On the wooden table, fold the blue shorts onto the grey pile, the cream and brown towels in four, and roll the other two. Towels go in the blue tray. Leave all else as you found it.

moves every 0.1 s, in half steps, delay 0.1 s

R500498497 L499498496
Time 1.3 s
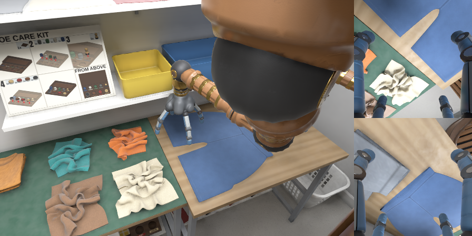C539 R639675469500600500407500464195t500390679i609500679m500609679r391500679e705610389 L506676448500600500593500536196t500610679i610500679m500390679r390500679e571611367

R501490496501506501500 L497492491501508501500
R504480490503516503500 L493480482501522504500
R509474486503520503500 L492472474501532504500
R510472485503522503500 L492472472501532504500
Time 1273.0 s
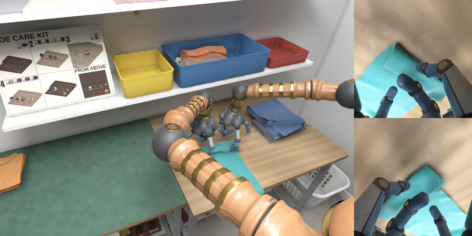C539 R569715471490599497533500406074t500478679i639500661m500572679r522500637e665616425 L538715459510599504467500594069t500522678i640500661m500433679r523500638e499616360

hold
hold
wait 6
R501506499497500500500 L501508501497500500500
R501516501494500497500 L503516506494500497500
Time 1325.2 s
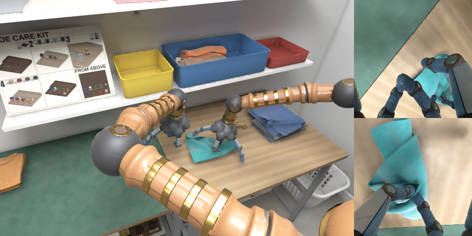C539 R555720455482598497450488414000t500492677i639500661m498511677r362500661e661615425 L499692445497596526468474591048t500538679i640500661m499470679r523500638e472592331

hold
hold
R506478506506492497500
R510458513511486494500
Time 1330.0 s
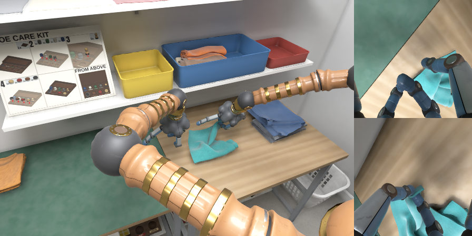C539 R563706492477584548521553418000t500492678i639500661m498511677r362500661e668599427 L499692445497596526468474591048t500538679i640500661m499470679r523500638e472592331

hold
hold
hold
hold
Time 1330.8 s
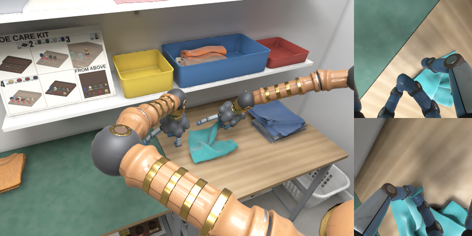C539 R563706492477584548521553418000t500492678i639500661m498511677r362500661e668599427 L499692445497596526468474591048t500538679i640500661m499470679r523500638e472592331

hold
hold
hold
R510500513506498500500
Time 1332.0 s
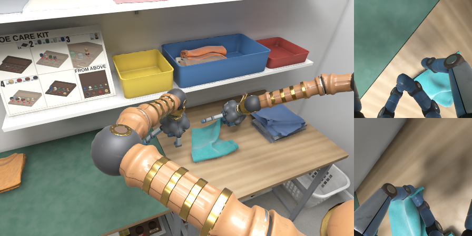C539 R570709506470575559526566429000t500492678i639500661m498511677r362500661e674603427 L499692445497596526468474591048t500538679i640500661m499470679r523500638e472592331

R515520527510500504500
R510510516
R506502503
hold
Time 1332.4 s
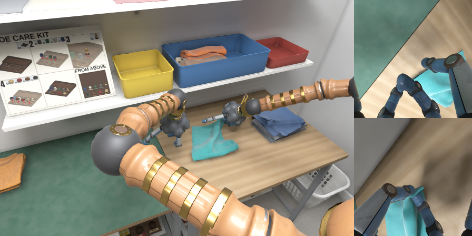C539 R571713511468572562525569432000t500492678i639500661m498511677r362500661e675609427 L499692445497597526468474591048t500538679i640500661m499470679r523500638e472592331

hold
hold
hold
hold
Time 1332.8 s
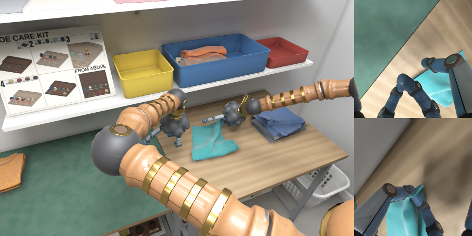C539 R571712511468572562524570432000t500492677i639500661m498511677r362500661e675609427 L499692445497596526468474591048t500538679i640500661m499470679r523500638e472592331

hold
hold
hold
hold
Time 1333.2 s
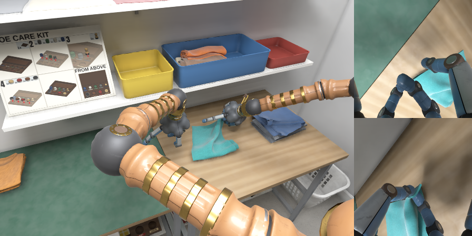C539 R571712511469572562524570432000t500492677i639500661m499512678r362500661e675609427 L499692445497596526468474591048t500538679i640500661m499470679r523500638e472592331

hold
hold
hold
hold
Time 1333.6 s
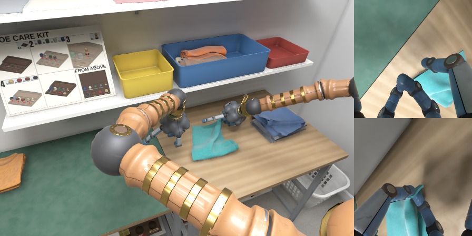C539 R571712511469572562524570432000t500492677i639500661m499512678r362500661e675609427 L499692445497597526468474591048t500538679i640500661m499470679r523500638e472592331

hold
hold
hold
hold
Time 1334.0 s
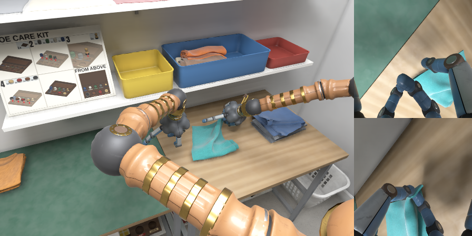C539 R571712511469572562524570432000t500492677i639500661m499512678r362500661e675609427 L499692445497597526468474591048t500538679i640500661m499470679r523500638e472592331

hold
hold
hold
hold
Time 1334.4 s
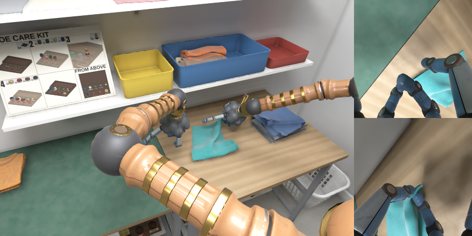C539 R571712511469572562524570432000t500492677i639500661m499512678r362500661e675609427 L499692445497596526468474591048t500538679i640500661m499470679r523500638e472592331

hold
hold
hold
hold
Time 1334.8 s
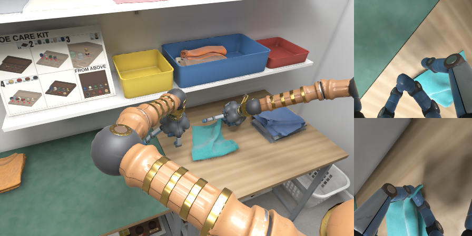C539 R571712511469572562524570432000t500492677i639500661m499512678r362500661e675609427 L499692445497597526468474591048t500538679i640500661m499470679r523500638e472592331

hold
hold
hold
hold
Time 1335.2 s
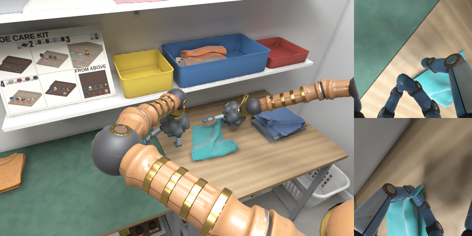C539 R572712511469572562524570432000t500492677i639500661m499512678r362500661e675609427 L499692445497596526468474591048t500538679i640500661m499470679r523500638e472592331

hold
hold
hold
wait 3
R501508507500502500500
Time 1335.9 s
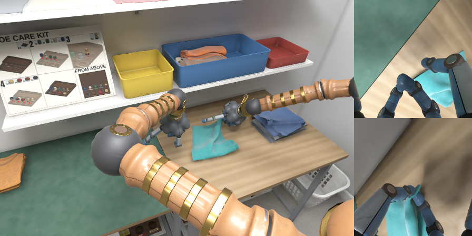C539 R571712511469572562524570432000t500493677i639500661m500512678r362500661e675609427 L499692445497596526468474591048t500538679i640500661m499470679r523500638e472592331

R500518517
R500524520501502499500
R500524517
R500520511500502497500
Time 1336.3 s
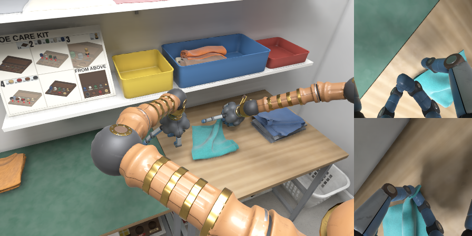C539 R571717515470572563524569432000t500493677i639500661m500512678r362500661e672612427 L499692445496597526468474591048t500538679i640500661m499470679r523500638e472592331

R501518507
R499518501
R500516503499502499500
R500508503
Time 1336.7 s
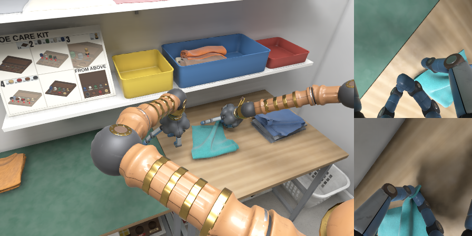C539 R571722516472573563524569431000t500493677i639500661m500512678r362500661e668616426 L499692445497596526468474591048t500538679i640500661m499470679r523500638e472591331

hold
hold
hold
R503498497t500495499m500507501
Rt500491500
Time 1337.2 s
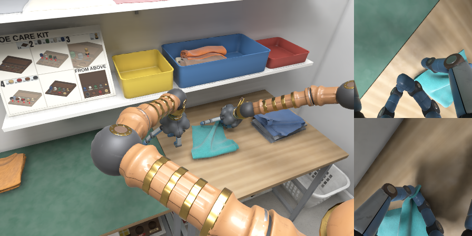C539 R570722517472573563524568431000t500493677i639500661m500512678r362500661e667617426 L499692445497596526468474591048t500538679i640500661m499470679r523500638e472592331

Rt500490500m500508501
Rt500490500
Rt500489500
Rt500488500
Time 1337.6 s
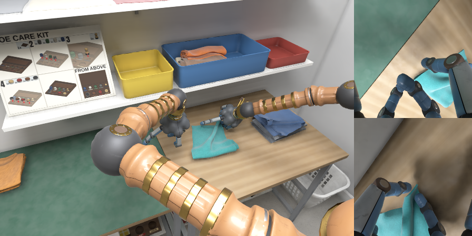C539 R570723517472573563524568431019t500481676i639500661m500519678r362500661e667617426 L499692445497597526468474591048t500538679i640500661m499470679r523500638e472592331

Rt500486502
Rt500483502
Rt500487502
hold
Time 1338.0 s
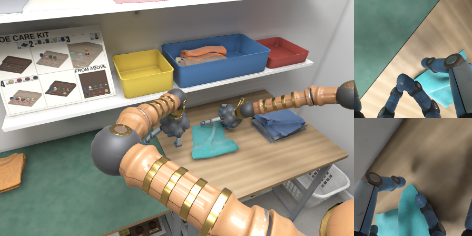C539 R570723517472573563524568431038t500462678i639500661m500520679r362500661e667617426 L499692445497597526468474591048t500538679i640500661m499470679r523500638e472592331

hold
hold
R501476499
R501454499499500499500
R504444499e496460504
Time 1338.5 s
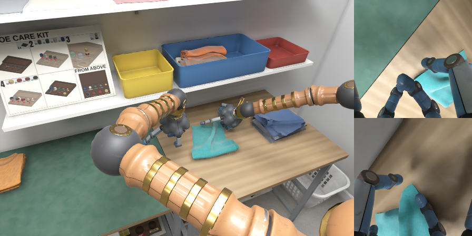C539 R570721517472573563524568431043t500458679i639500661m500520679r362500661e667615426 L499692445497597526468474591048t500538679i640500661m499470679r523500638e472592331

R504448493496500499500
R505456476492500497500
R503462458489500497500
R505466451487500496500
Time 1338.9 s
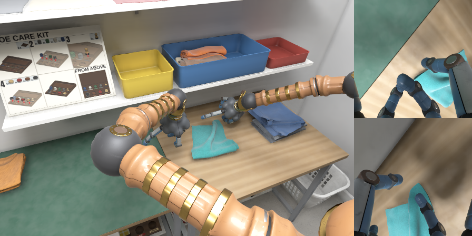C539 R571710515473575560525566429043t500458679i639500661m500520679r362500661e669605427 L499692445497596526468474591048t500538679i640500661m499470679r523500638e472592331

R505468448486500494500
R505466448486500494500
R505466448486500497500e500468500
R505468448484500496500e500466497
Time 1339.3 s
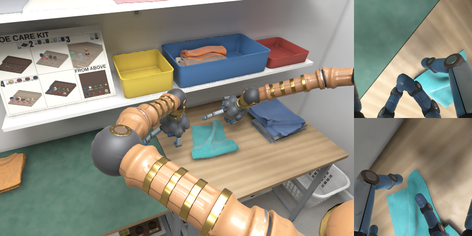C539 R571703504476581553527558423043t500458679i639500661m500520679r362500661e673596427 L499692445497597526468474591048t500538679i640500661m499470679r523500638e472592331

R503470452486500494500
R502480470
R503494489
hold
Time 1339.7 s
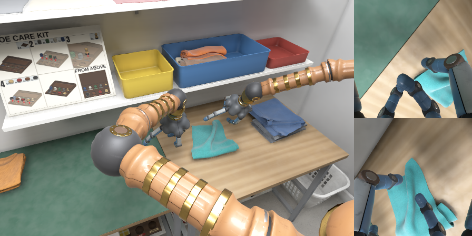C539 R572697494478586546529551419043t500458679i639500661m500520679r362500661e674589426 L499692445497596526468474591048t500538679i640500661m499470679r523500638e472592331

hold
Rt500490500m500507500r507500506
Rr511500508
Rm500507500r515500509
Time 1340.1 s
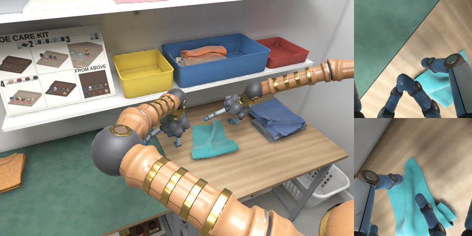C539 R572697494479586546529550418046t500456679i639500661m500521678r363500662e674589426 L499692445497597526468474591048t500538679i640500661m499470679r523500638e472592331

Rm500507500r515500509
Rm500507499r516500508
Rm500507499r516500507
Rm500508499r516500506
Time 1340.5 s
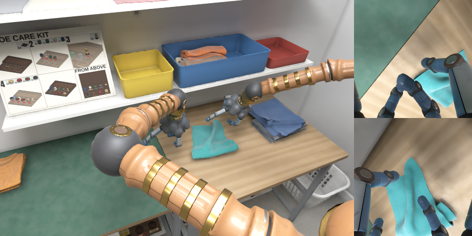C539 R572697494479586546529550418062t500448679i639500661m500530678r380500674e674589426 L499692445497596526468474591048t500538679i640500661m499470679r523500638e472592331

Rm500509501r517500506
Rm500511502r517500505
Rm500510501r517500504
Rr517500503
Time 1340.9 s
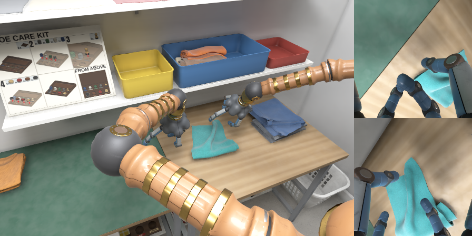C539 R572697494479586546529550418073t500448679i639500661m500540678r401500681e674589426 L499692445497596526468474591048t500538679i640500661m499470679r523500638e472592331

Rr517500502
Rr517500501 Lt500514500m501493499
Rr517500501
Rr517500500 Lt500515500m500493499
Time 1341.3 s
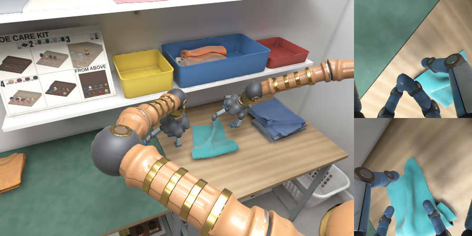C539 R572697494479586546529550418079t500448679i639500661m500547678r421500684e674589426 L499692445497596526468474591052t500540679i640500661m500469678r523500638e472592331

Rr517500499 Lt500509500m500491500
Rr517500498 Lm500490501
Rr517500497 Lm500489501
Rr516500497 Lm500489501
